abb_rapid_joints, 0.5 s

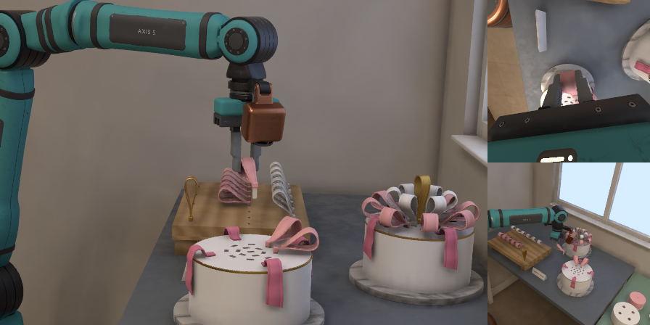R joints 48 7 85 0 87 43, 516 -499 223, 0 -1 -100, 100 -1 0, 23. Base. Camera 38 -1865 521, 32 93 -20, 95 -32 3
MoveAbsJ [47.6,7.3,84.7,-0.1,87.4,43.2], vmax, fine, tool0;
g_MoveTo 23.1;
Set_base [0.0,0.0,0.0];

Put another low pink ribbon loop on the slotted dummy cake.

MoveAbsJ [52.7,12.8,78.6,0.2,88.3,57.9], vmax, fine, tool0;
g_MoveTo 20.4;
Set_base [0.1,0.0,0.0];
